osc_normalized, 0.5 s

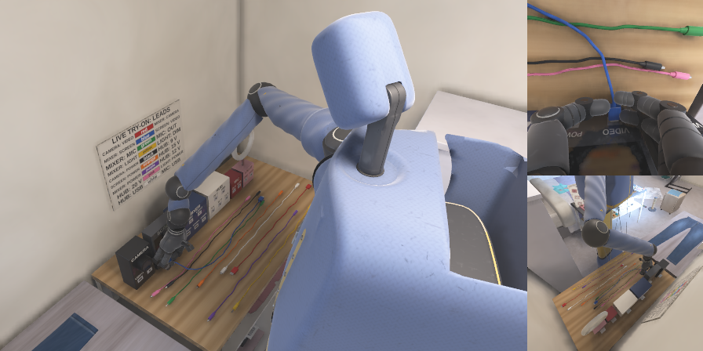R 668 -338 36, 22 5 -97, 29 95 12, 9, tips 0 -19 158, 15 7 161, -15 18 161. Base. Camera 96 514 1234, 19 -76 -61, -96 -28 4

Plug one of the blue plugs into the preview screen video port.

[0.033, -0.010, -0.003, 0.000, 0.000, 0.000, 1.00, 0.000, 0.022, -0.022, 0.000, -0.022, -0.016, 0.000, -0.022, -0.015, 0.000, 0.000, 0.000]
